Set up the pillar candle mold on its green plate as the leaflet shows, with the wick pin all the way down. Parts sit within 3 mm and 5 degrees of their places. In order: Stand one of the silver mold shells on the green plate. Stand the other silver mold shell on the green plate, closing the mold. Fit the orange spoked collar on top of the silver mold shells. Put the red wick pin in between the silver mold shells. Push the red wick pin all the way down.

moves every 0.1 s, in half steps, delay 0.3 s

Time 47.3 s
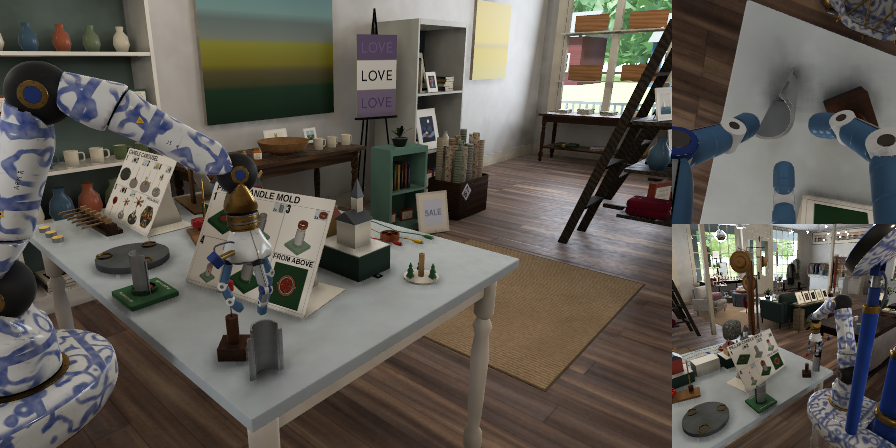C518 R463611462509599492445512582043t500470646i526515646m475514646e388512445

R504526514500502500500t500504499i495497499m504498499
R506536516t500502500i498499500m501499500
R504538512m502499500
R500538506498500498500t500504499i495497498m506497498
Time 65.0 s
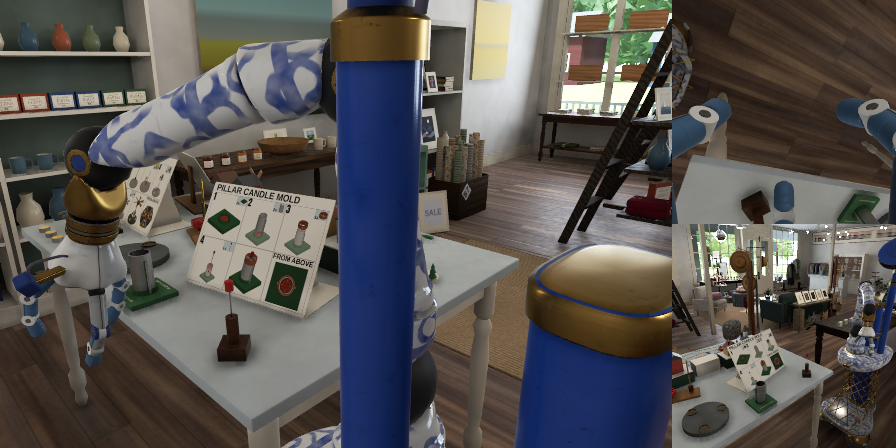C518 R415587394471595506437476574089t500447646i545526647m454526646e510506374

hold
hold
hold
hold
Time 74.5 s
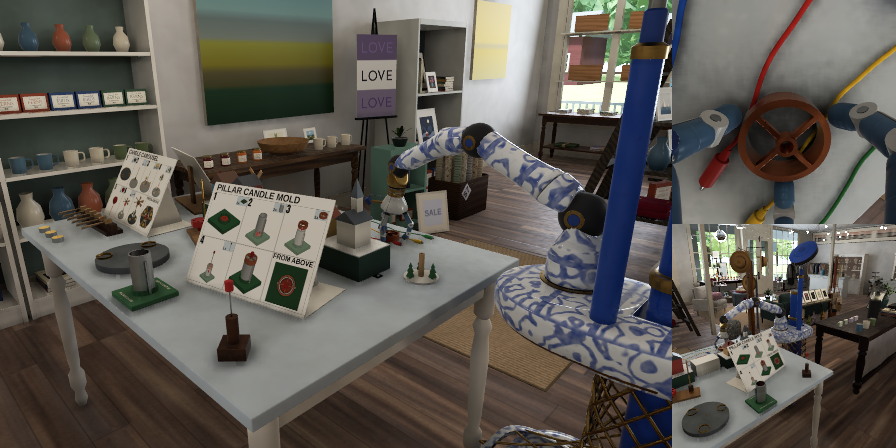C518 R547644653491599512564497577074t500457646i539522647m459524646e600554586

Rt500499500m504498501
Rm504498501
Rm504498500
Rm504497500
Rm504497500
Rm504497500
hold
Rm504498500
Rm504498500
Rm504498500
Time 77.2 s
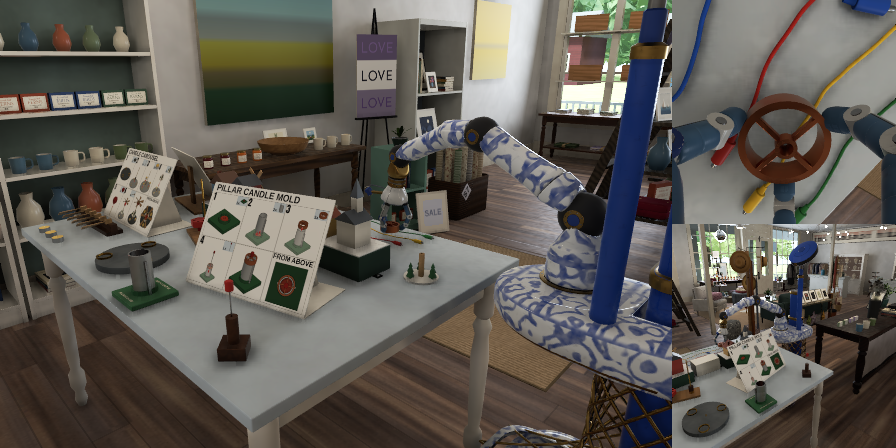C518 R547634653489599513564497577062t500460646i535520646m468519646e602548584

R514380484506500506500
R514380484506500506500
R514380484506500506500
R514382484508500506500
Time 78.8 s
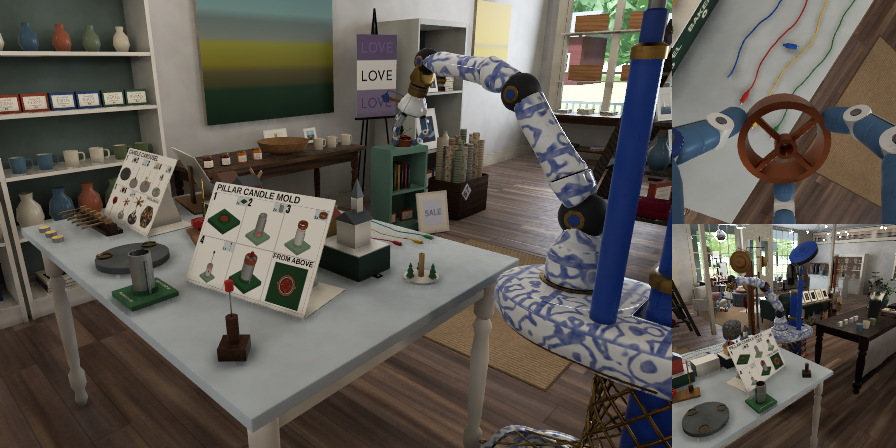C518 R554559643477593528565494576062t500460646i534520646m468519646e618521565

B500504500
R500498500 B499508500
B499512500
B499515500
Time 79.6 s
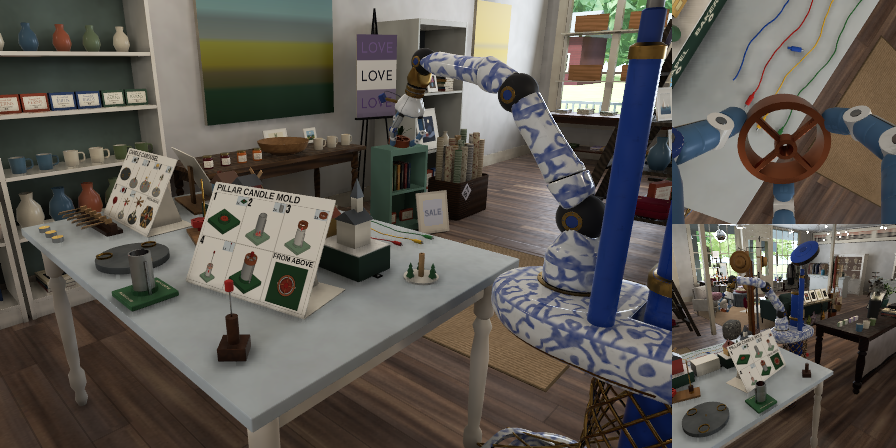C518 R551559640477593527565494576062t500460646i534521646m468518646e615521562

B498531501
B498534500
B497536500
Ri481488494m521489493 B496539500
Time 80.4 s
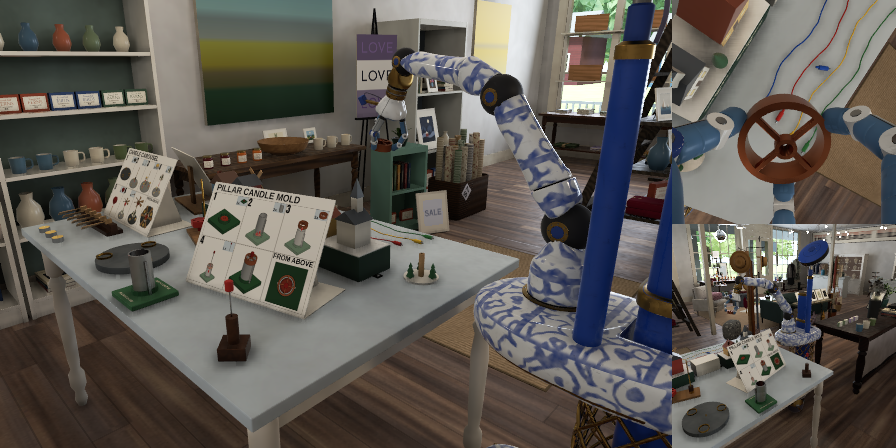C518 R534559621477593527565494576062t500460646i534521646m468518646e598521543

B496550501
B496552501
B496554501
B495555500
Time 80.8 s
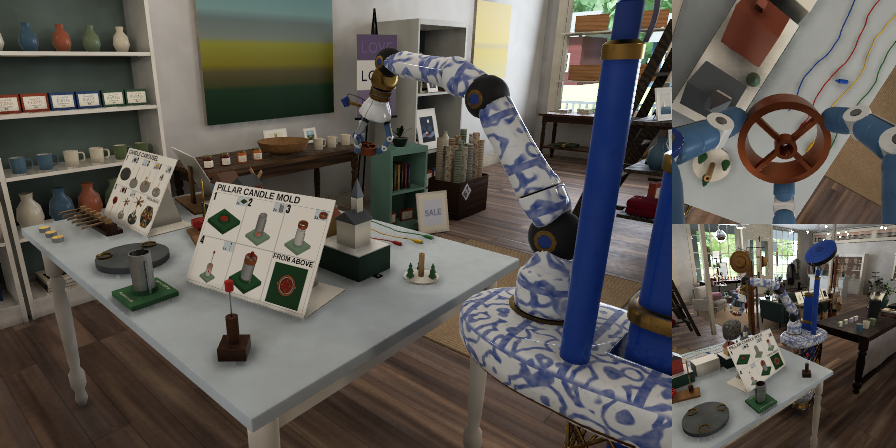C518 R522559607477593527565494576062t500460646i534520646m468519646e585521528

B495556500
B495558500
B495558501
B495559501
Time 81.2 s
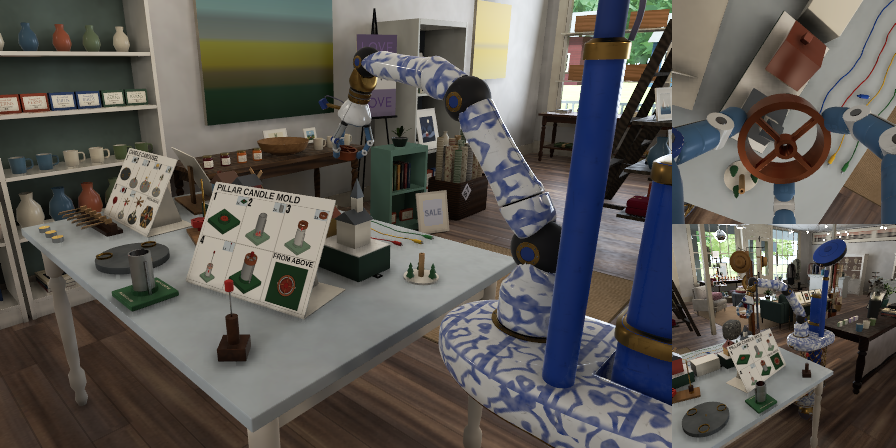C518 R506559589477593527565494576062t500460646i534520646m468519646e570521511

B495557501
B495558500
B495559501
B495558501
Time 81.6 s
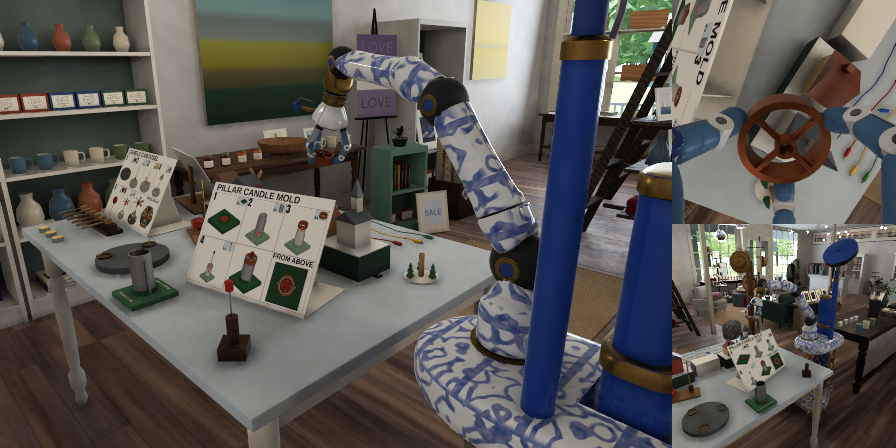C518 R490559570477593527565494576062t500460646i534520646m468519646e554521493

B496557501
B496557500
B495556500
B495555501
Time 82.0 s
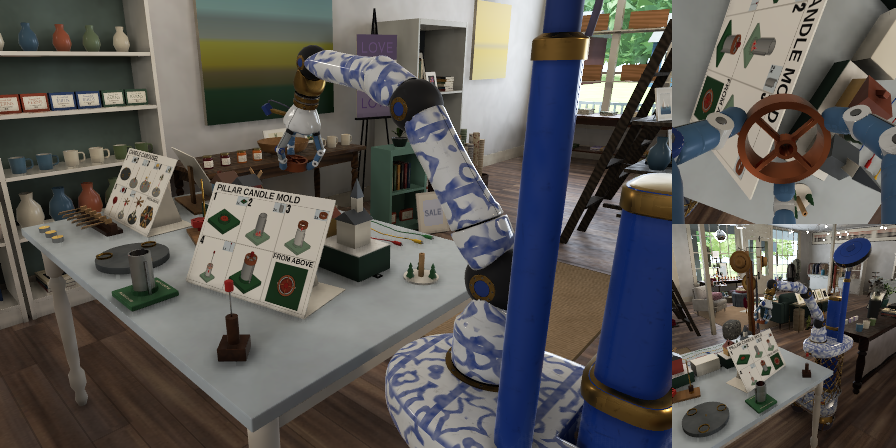C518 R473559552477593527564494576062t500460646i534520646m468519646e538521474

B496553501
B496552500
B496549500
B496549500
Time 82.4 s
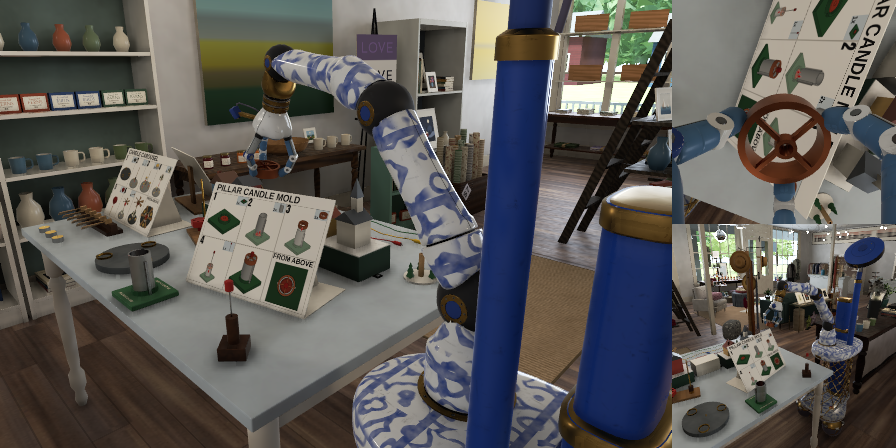C518 R458559534477593527564494576062t500460646i534520646m468519646e522521456

B496546501
B496544501
B496541501
B497539500
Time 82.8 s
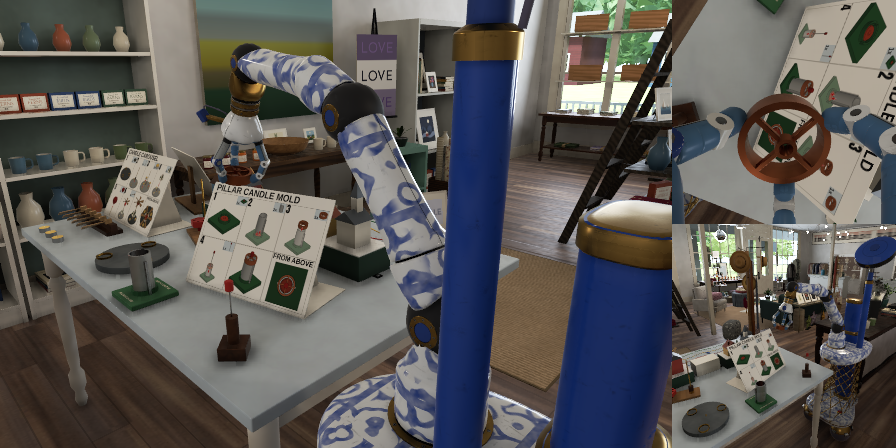C518 R443559518477593527564494576062t500460646i534520646m468519646e508521440

B497536500
B497533500
B497531501
B498527501
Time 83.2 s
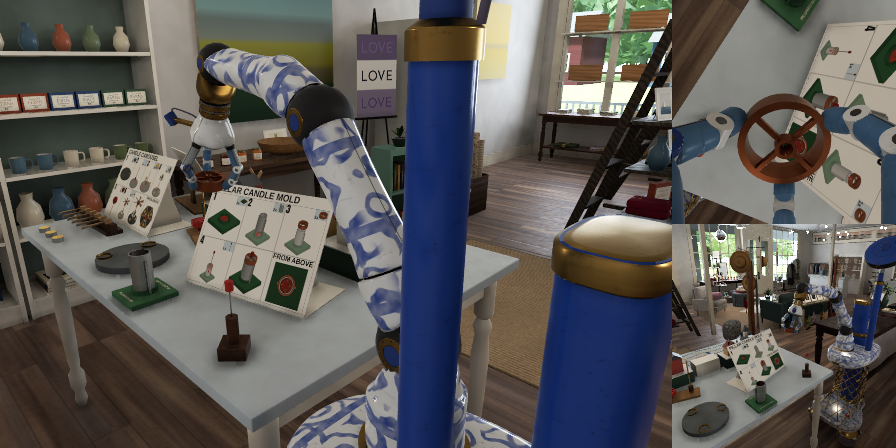C518 R432559504477593527564494576062t500460646i534520646m468519646e496521427

B498524500
B498521500
B498518500
B499514500
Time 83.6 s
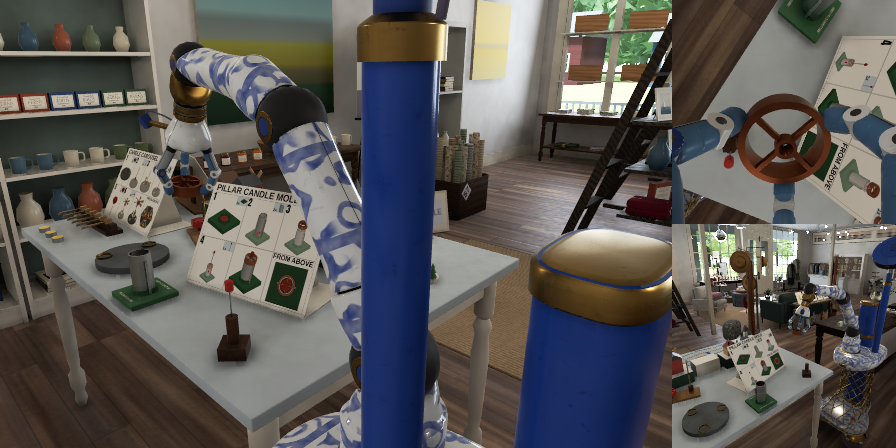C518 R423559494477593527564494577062t500460646i534520646m468519646e488521417

B499511500
B500508500
hold
B500502499
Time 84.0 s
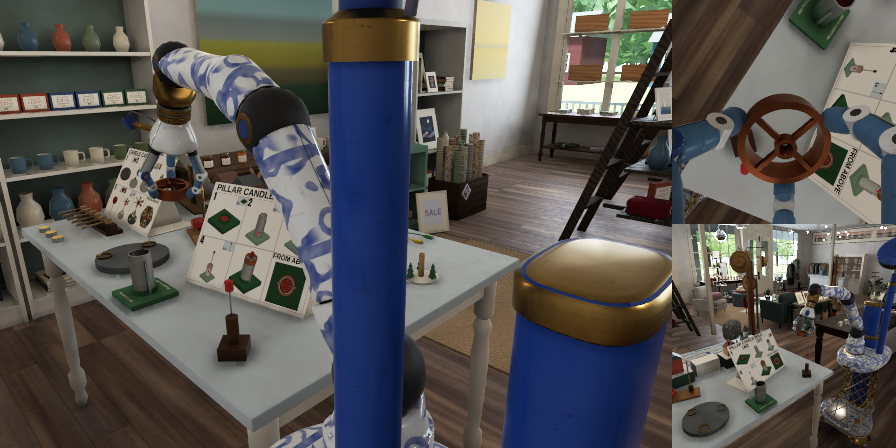C518 R418559489477593527564494577062t500460646i534520646m468519646e483521411

B500504494
B500509487
B500513480
B500517472
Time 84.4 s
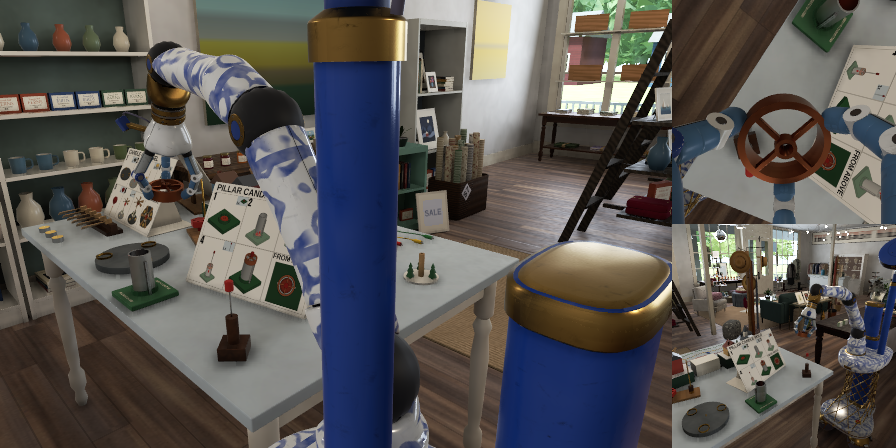C518 R417559487477593527564494576062t500460646i534520646m468519646e481521409

B501522465
B501527458
B501531452
B502534447
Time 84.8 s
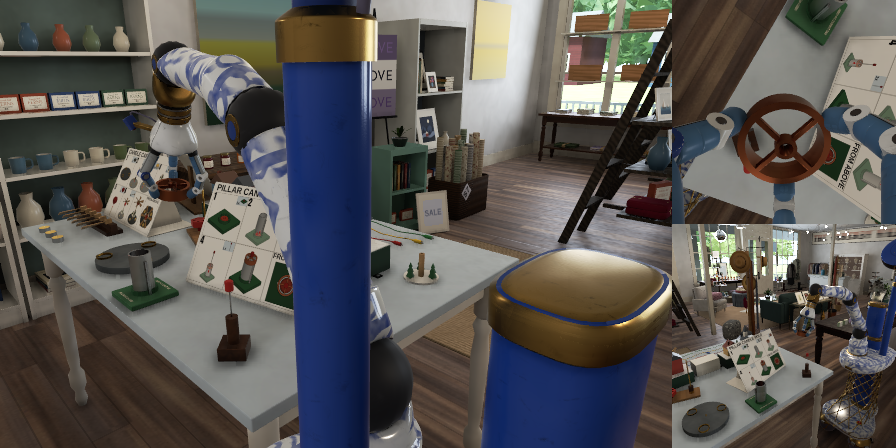C518 R420559489478593528568494573062t500460646i534520646m468519646e480521408

B502538441
B502541436
B503544431
B503547426
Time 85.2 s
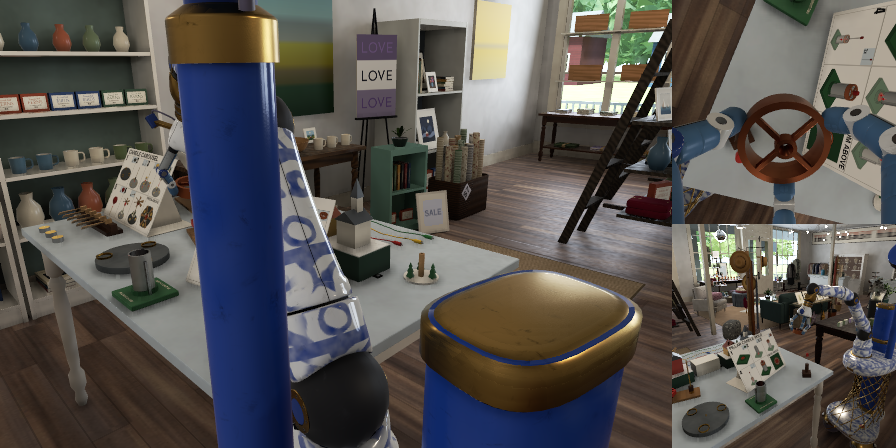C518 R429559494482593531578494563062t500460646i534520646m468519646e477521406

B503550422
Rt499516496i480489494m521488492 B504552419
B504554417
B504556413
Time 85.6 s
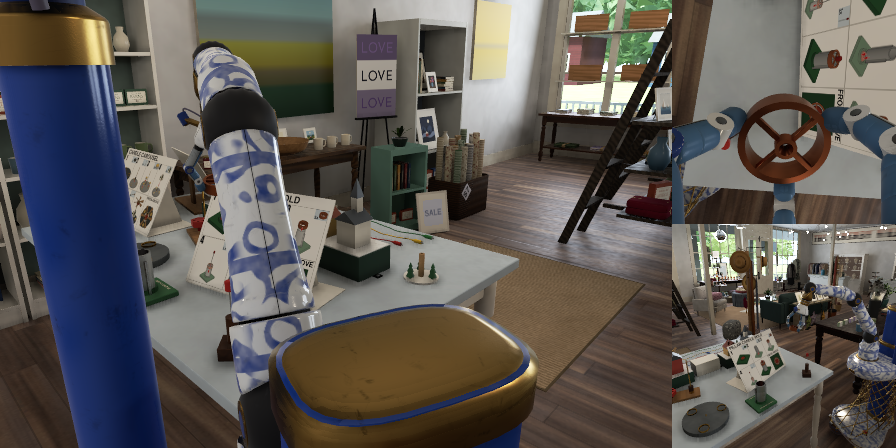C518 R442559499489593534588494546062t500460646i534520646m468519646e472521403

B504556413
B505555413
B505556412
B505557412
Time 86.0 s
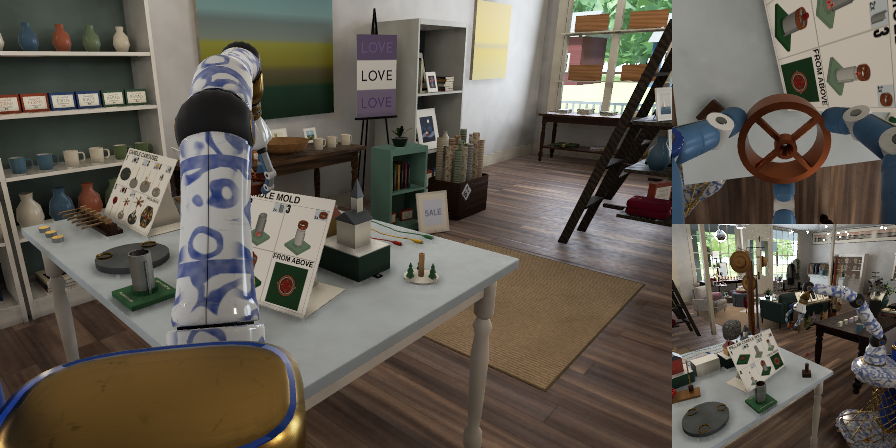C518 R460559501497593536597494524062t500460646i534520646m468518646e466521400

B504556414
B504555415
B504552419
B504551420
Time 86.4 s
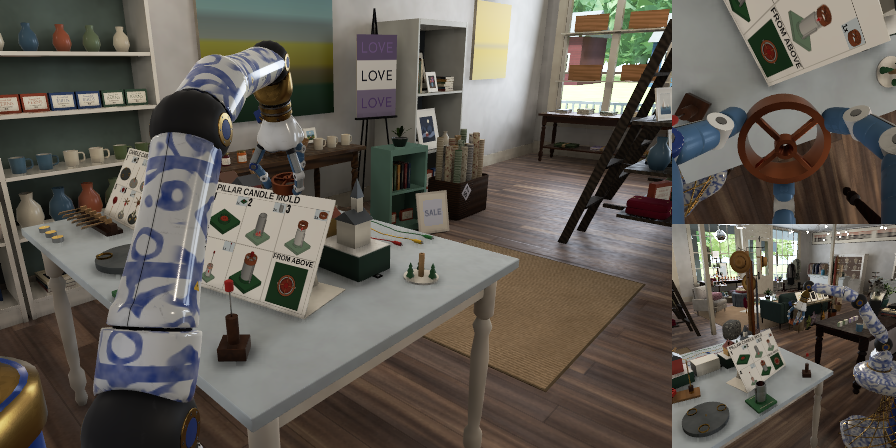C518 R478559499506593535600494498062t500460646i534520646m468518646e458521400

B503549423
B503546427
B503544432
B503541437
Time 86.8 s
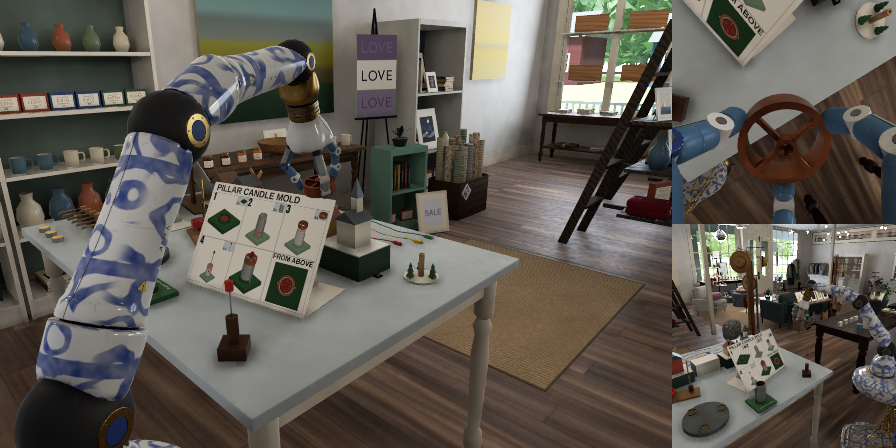C518 R496559491516593532596494472062t500460646i534521646m468518646e450521401

B502537442
B501533449
B501529455
Rt499516496i481489494m522488492 B501525461
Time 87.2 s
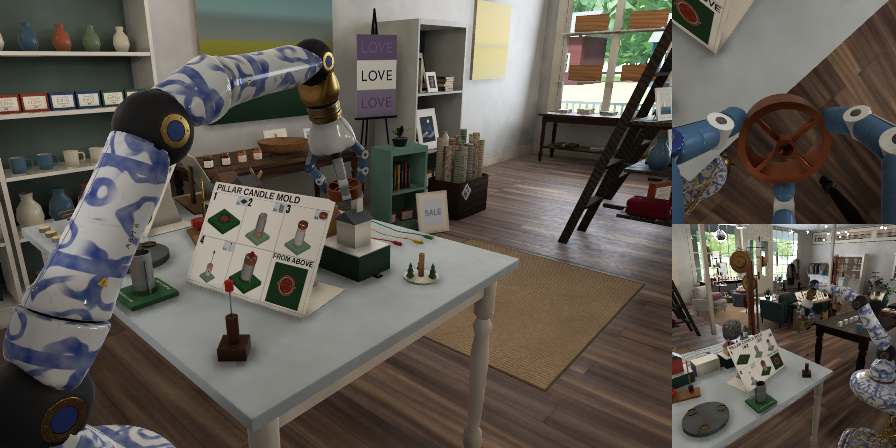C518 R506559484521593529589494456062t500460646i534521646m468518646e446521403

B501520468
B500516475
B500512482
B500507489
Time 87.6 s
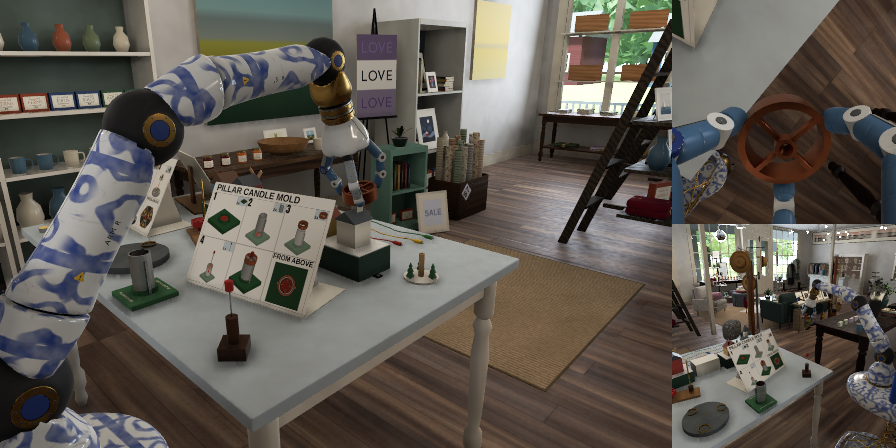C518 R513559477525593526583494444062t500460646i534521646m468518646e442521405

B500503496
B500504499
B499509501
B498516501
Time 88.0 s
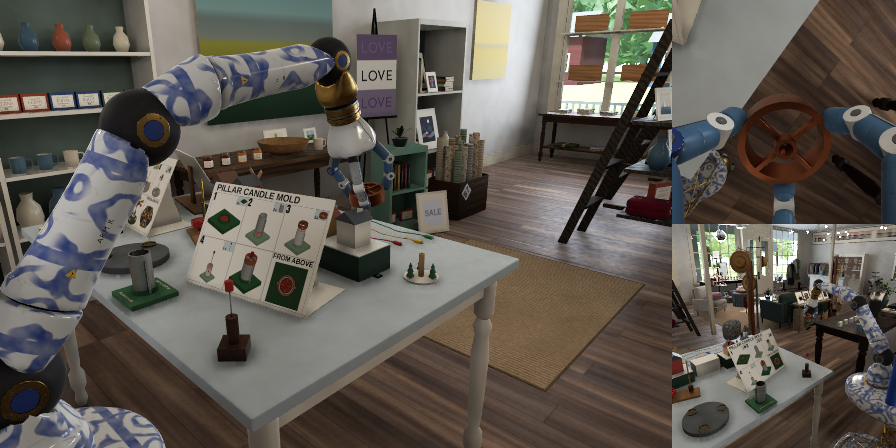C518 R516559474526593524579494439062t500460646i534520646m468518646e441521406

B497522500
B496527500
B496532500
B495536500
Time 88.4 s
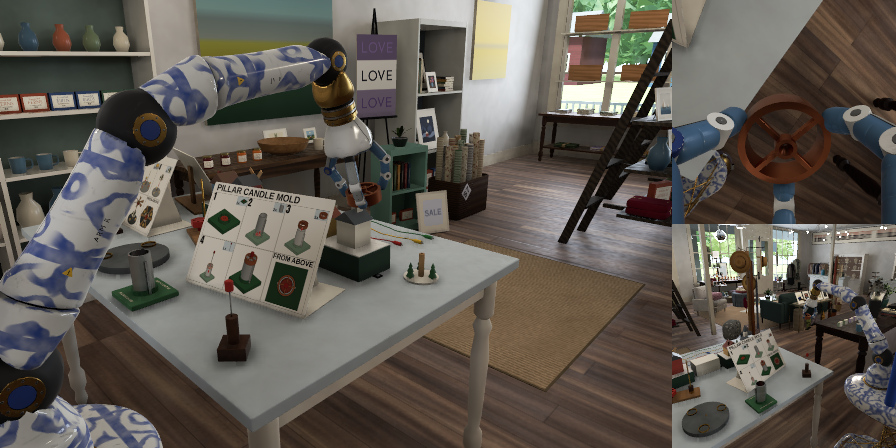C518 R513559476526593524579494439062t500460646i534520646m468518646e438521408

Rt499516496i482488495m523489492 B495541500
B494545500
B494549499
B493552499
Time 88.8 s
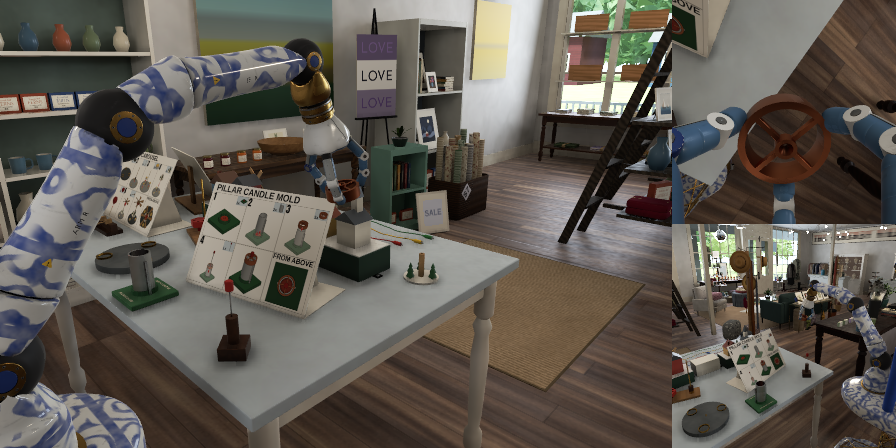C518 R503559484526593524579494439062t500460646i534520646m468518646e428521416

B493552500
Rt499516496i480490494m521487492 B493553500
B494554500
B494554500
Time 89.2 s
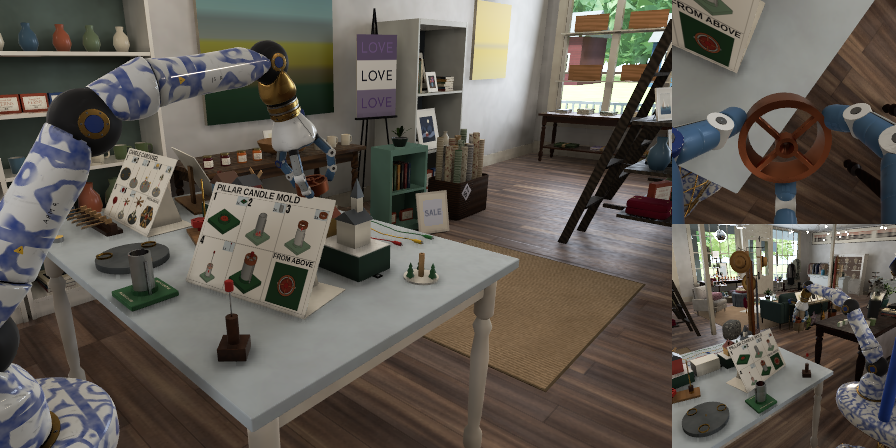C518 R486559496526593524579494439062t500460646i536519647m470519646e411521428

B493553500
B493551500
B494548500
B494546500
